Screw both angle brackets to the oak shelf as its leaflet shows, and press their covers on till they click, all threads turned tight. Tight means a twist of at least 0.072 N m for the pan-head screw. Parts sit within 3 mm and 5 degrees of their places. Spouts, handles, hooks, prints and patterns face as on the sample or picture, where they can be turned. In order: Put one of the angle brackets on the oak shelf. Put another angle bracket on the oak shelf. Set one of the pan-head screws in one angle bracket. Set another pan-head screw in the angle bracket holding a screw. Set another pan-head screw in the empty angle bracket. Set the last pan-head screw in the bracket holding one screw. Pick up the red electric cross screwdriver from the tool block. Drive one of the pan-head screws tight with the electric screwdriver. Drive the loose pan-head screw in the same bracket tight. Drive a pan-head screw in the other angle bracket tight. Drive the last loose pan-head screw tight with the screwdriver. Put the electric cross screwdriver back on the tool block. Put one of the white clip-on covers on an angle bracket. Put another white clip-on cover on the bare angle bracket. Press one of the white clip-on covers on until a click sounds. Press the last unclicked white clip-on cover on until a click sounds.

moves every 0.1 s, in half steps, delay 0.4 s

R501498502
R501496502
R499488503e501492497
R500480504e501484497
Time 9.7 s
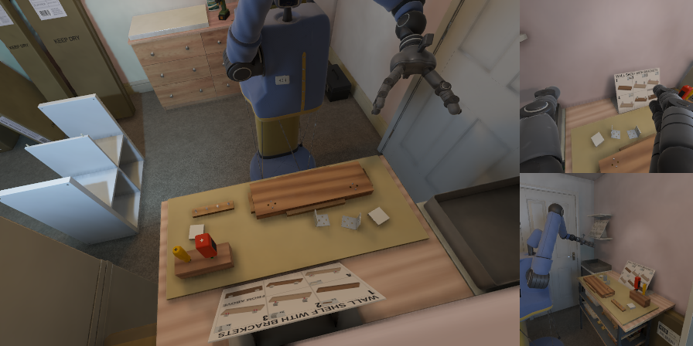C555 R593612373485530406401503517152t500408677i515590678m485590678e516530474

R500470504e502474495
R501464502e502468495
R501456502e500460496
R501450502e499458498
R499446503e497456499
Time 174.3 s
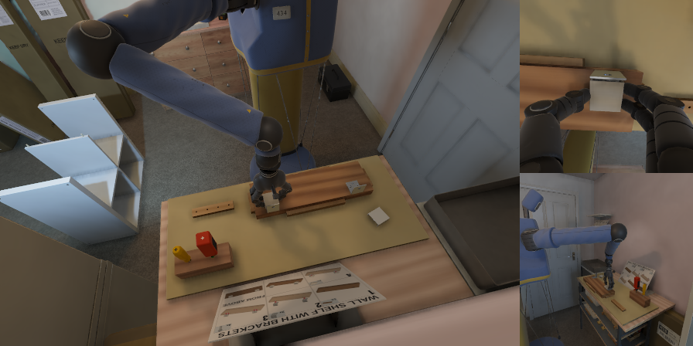C555 R495708359499600499402499481049t500463676i515535678m485535678e406567385

R503506501e506502498
R501504502
R501502502
hold
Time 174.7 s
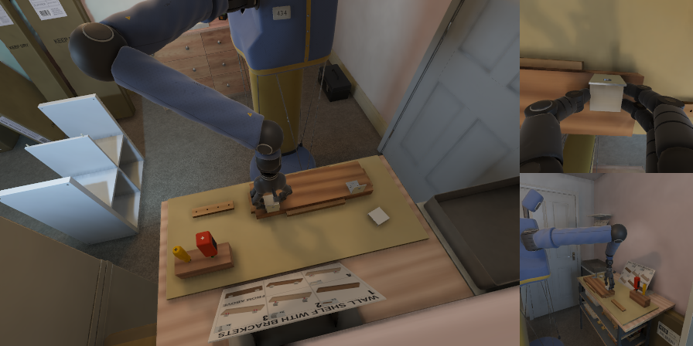C555 R495710358499600499402499481049t500463676i515535678m485535678e407568384

R503500503
hold
hold
hold
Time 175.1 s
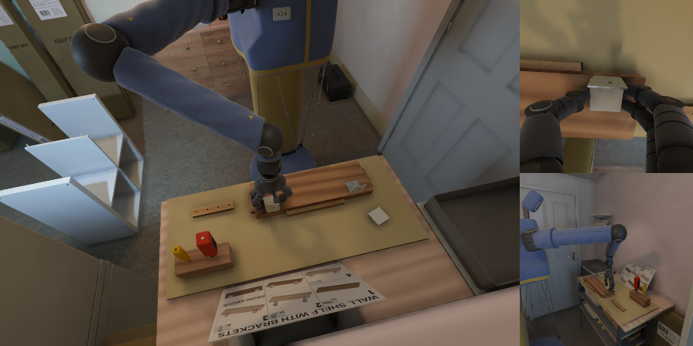C555 R495711357499600499402499481049t500463676i515535678m485535678e408568384

R501502502
R501504502
R501506504
R501510504t500522494i500482496
R501514504
R501518504
R501518504
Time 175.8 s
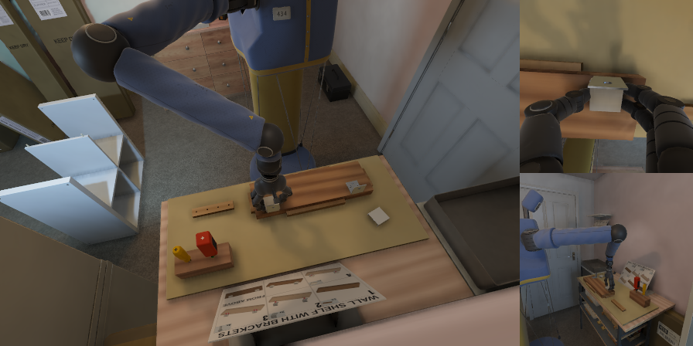C555 R495711357499600499402499481049t500463676i515535678m485535678e408568384

R501520504t500523493i500481495m500481495
hold
hold
R499516503t500526492i500479495m500479495
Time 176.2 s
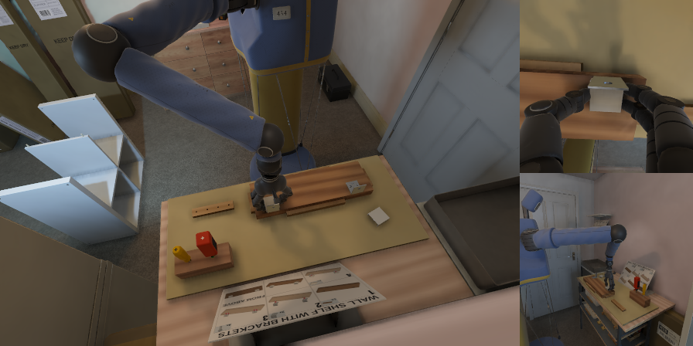C555 R496712357499600499402499481049t500464676i515535678m485535677e408568384

R499512503t500527492i500478495m500478495
R501508504m500477495
R501502504
R501500504
R501500504
R501498504
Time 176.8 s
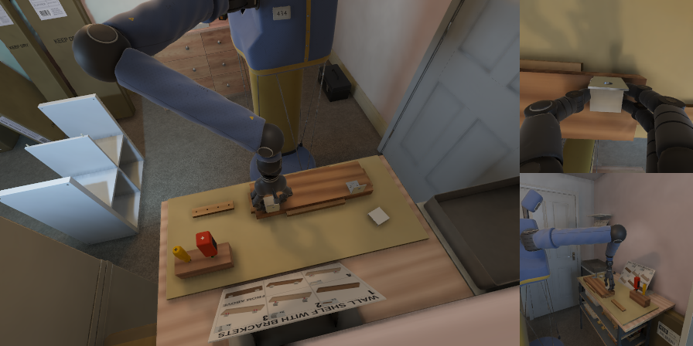C555 R496712357499600499402499481048t500464675i515535677m485535677e408568384

Rt500526493i500479495m500479495
hold
hold
R501498504t500524493i500480495m500480495
R501496504
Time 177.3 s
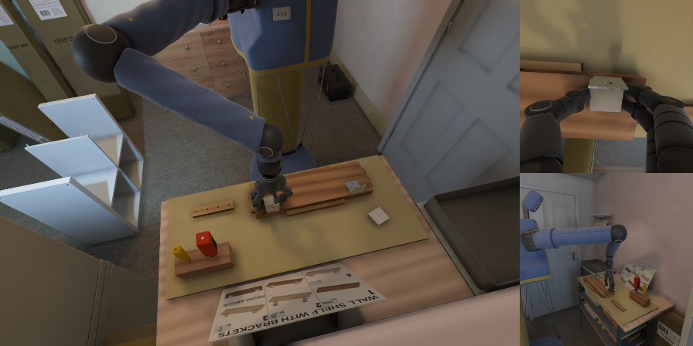C555 R496711357499600499402499481049t500464676i515535678m485535678e408568384

R501492504t500523493i500481495m500481495
R501486504
R500484506t500522494i500482496
R499484509
R498486511
R500488511
R501492508
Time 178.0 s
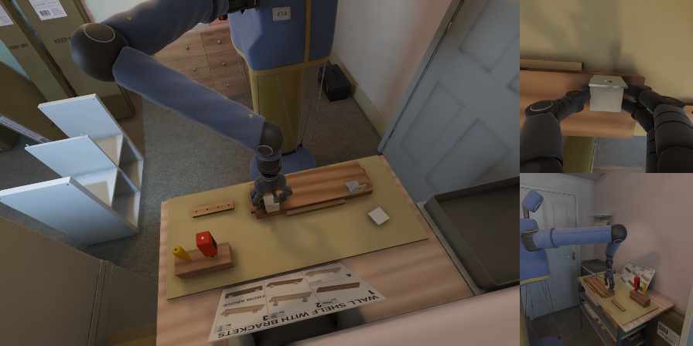C555 R496710358499600499402499481049t500464676i515535678m485535678e407567384

hold
hold
R501496502
Rm500482496
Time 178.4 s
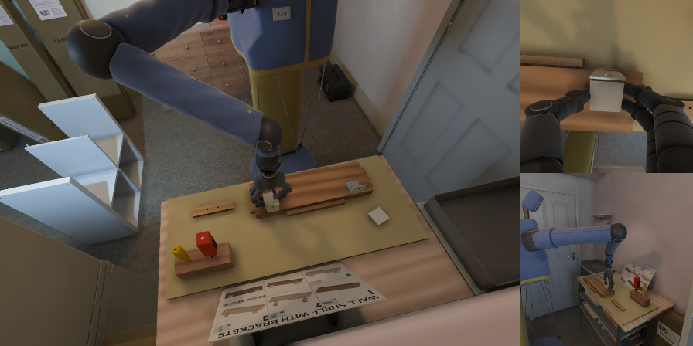C555 R495708359499600499402499481049t500464676i515535678m485535678e406566385

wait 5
R503500501
R502500499
R503502497
R503506497
R503508497502500499500
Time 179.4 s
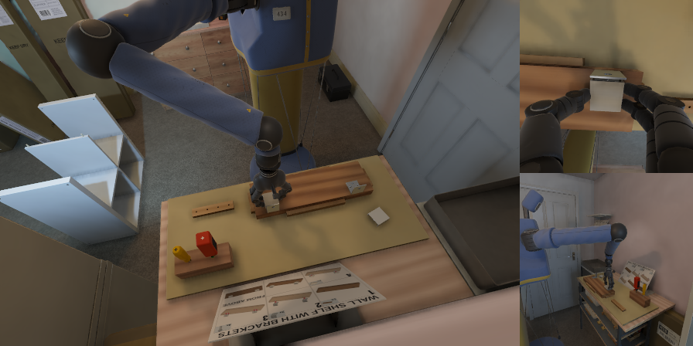C555 R495707359499600499402499481049t500464676i515535678m485535678e406566385

R502508495
R503506497
R503506501
R501504502
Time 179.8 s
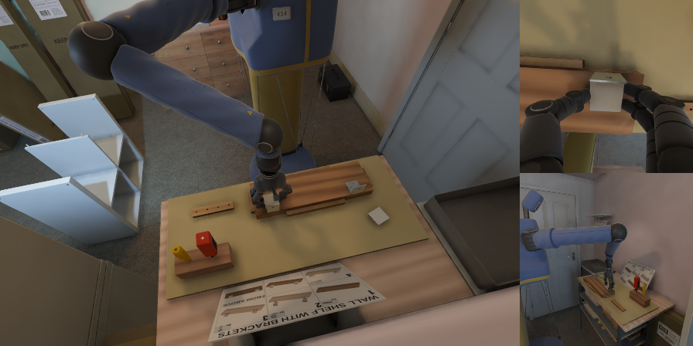C555 R495709358500600500402499481049t500464676i515535678m485535678e407567384

R501504502
hold
hold
hold
